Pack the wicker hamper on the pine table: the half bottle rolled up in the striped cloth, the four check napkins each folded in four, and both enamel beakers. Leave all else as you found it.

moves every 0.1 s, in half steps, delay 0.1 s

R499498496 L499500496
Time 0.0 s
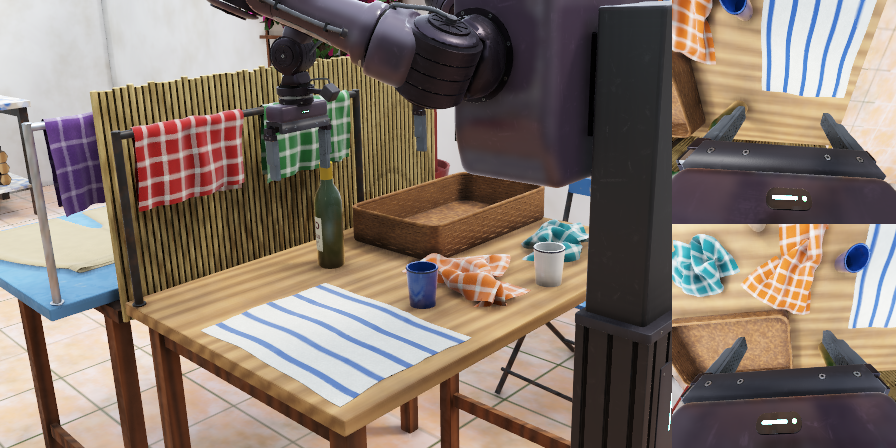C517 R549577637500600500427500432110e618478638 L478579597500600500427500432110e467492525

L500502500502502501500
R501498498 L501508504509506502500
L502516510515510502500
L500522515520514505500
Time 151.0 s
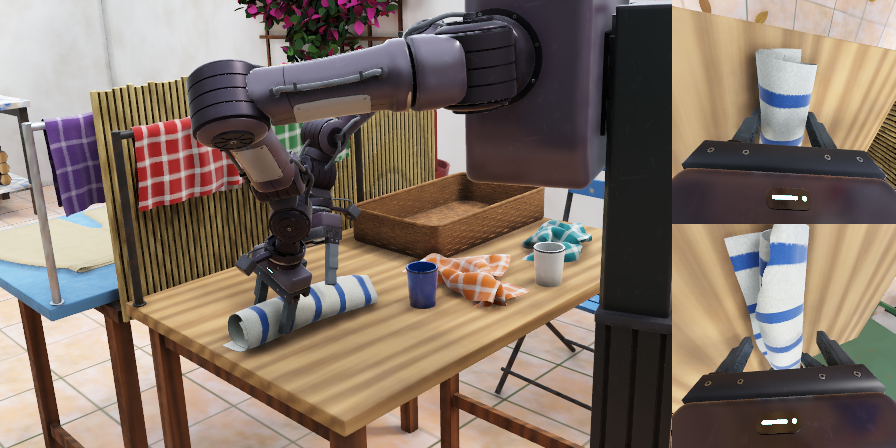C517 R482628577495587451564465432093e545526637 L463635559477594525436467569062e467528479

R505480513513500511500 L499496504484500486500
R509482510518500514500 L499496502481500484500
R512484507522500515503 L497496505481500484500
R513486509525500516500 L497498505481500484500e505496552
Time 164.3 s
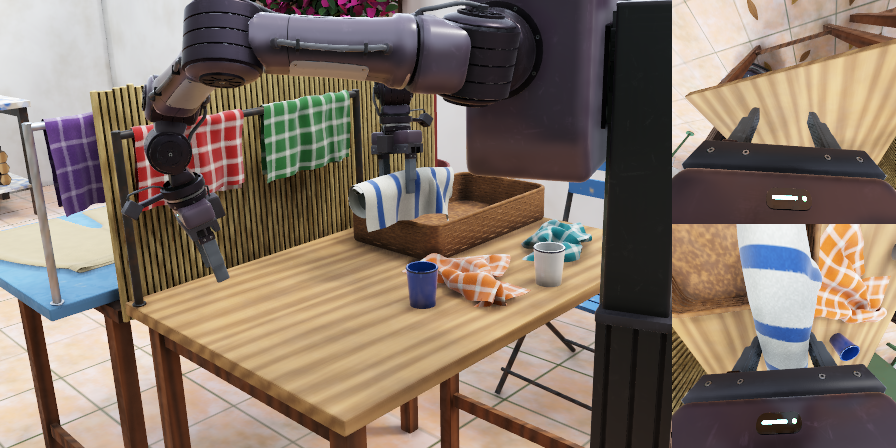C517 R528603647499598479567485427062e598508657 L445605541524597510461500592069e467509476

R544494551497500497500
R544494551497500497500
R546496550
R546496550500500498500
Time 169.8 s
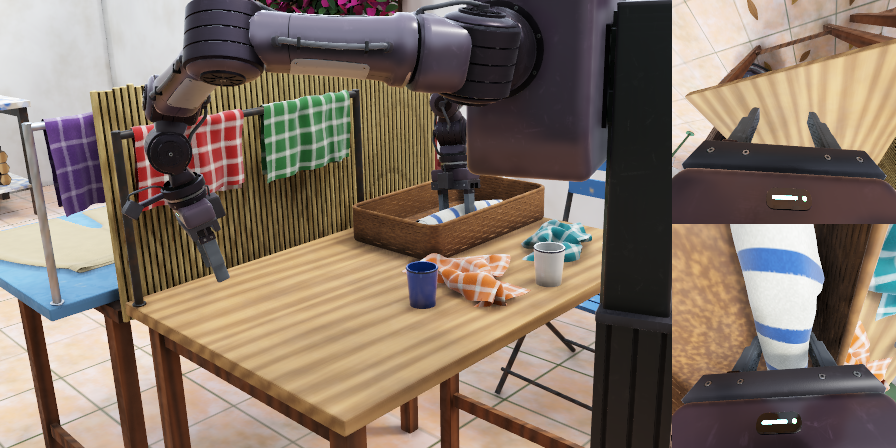C517 R563633677502597477567482428062e611521656 L445605541524597510461500592069e467509476

R501498496
R501498498
R501498498
R501498496
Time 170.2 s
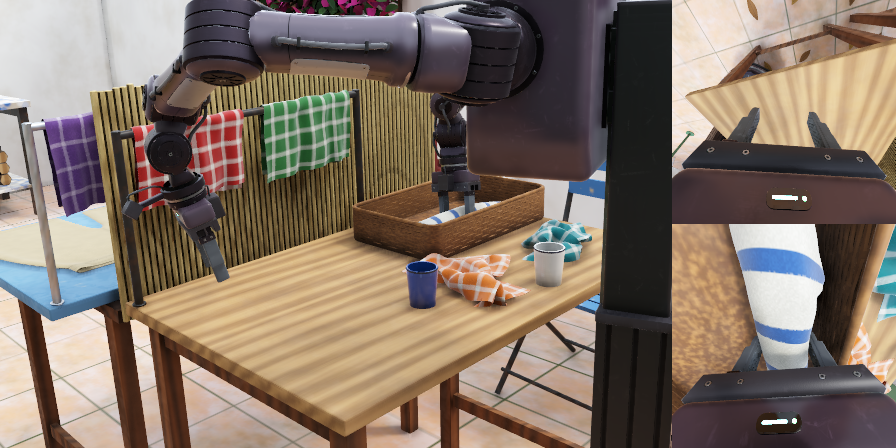C517 R563634677502597477567482428062e611522656 L445605541524597510461500592069e467509476

R501500496
R501500498502500501500
R501492498500500500500
hold
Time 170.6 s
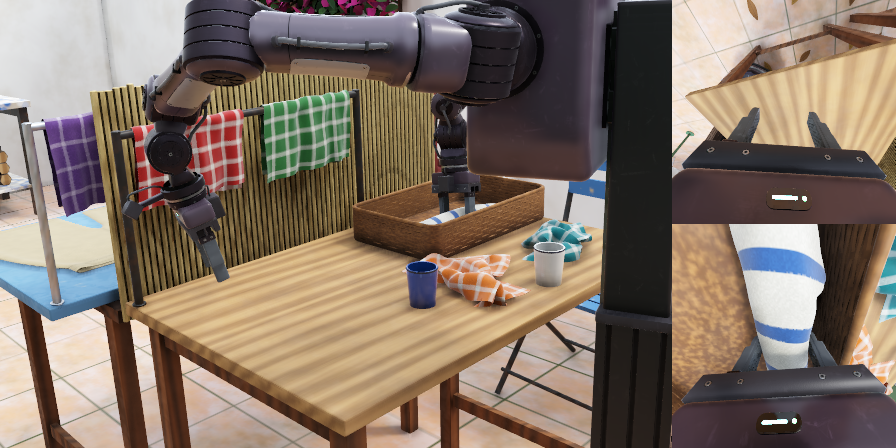C517 R563635677501598478567483428062e611522656 L445605541524597510461500592069e467509476

R500496498500500500500
hold
hold
hold
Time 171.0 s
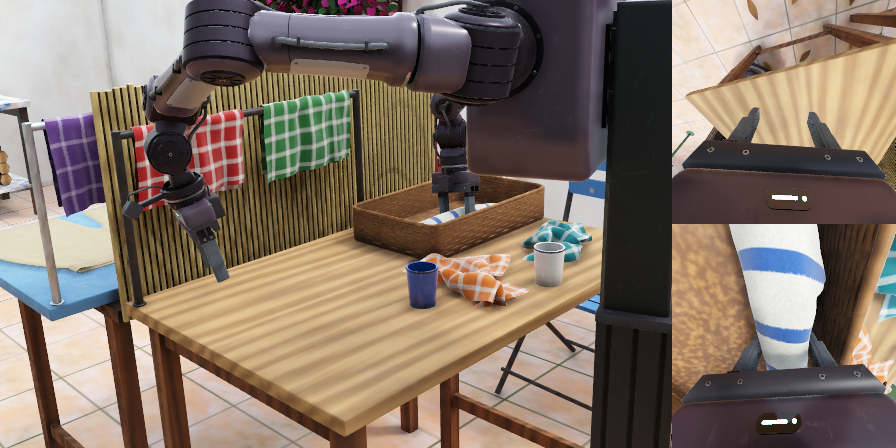C517 R563635677501597477567482428062e611522656 L445605541524597510461500592069e467509476

R501496498
R503498495
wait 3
R501494498
hold
hold
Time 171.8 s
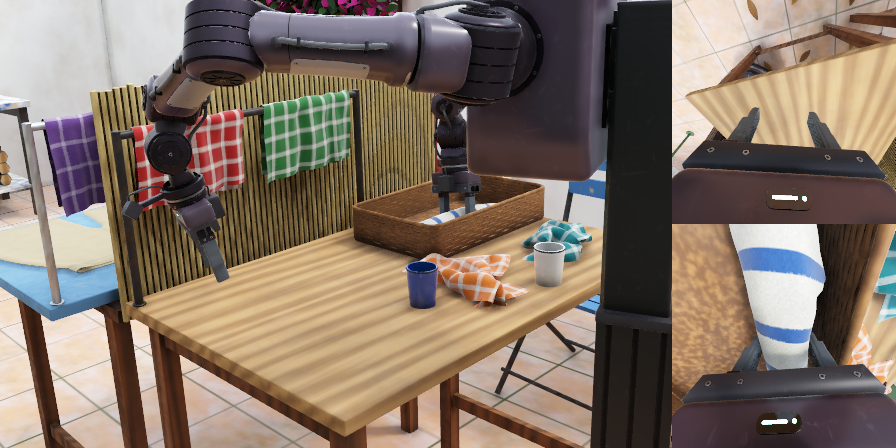C517 R563635677501597477567482428062e611522656 L445605541524597510461500592069e467509476

hold
hold
R501494498
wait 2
R501494498500500500507
hold
R501498496500500500510
R501498496500500500505
R501498498500500500503
hold
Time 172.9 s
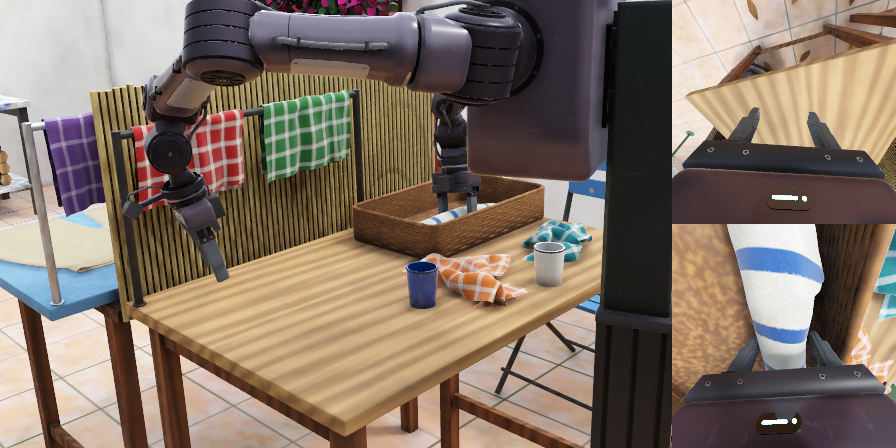C517 R563635677501597477567482428072e611522656 L445605541524597510461500592069e467509476

R501496498500500500504
R502492500502500500500
R500486500502500500510
R500474502
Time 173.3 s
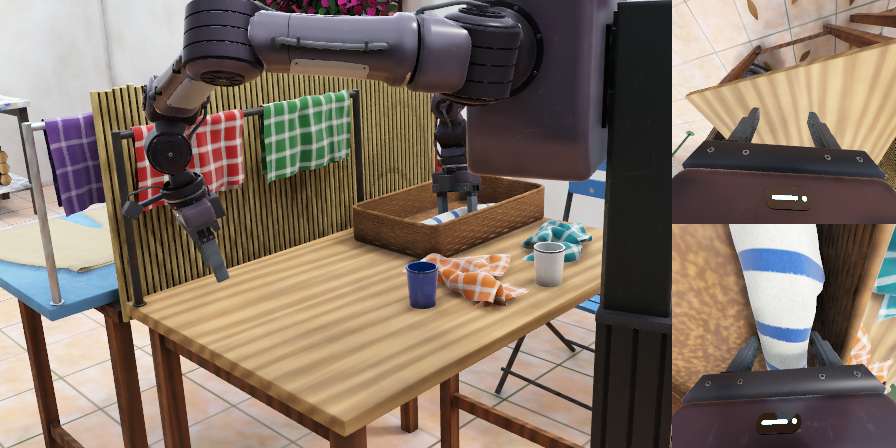C517 R563634677501597478567482428076e611522656 L445605541524597510461500592069e467509476

R501464506
R500460508
R501460506
R500458506
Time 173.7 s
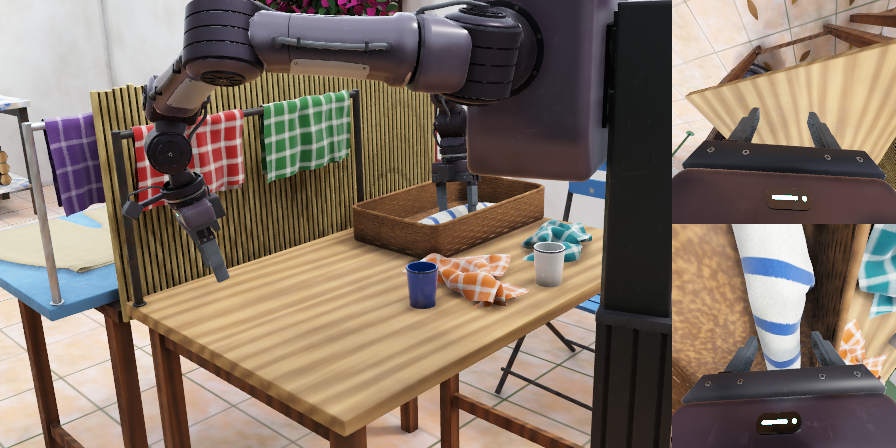C517 R563628678501597478567483428077e613520656 L445605541524597510461500592069e467509476

R500458506
R501460506
R500464506
R501472504
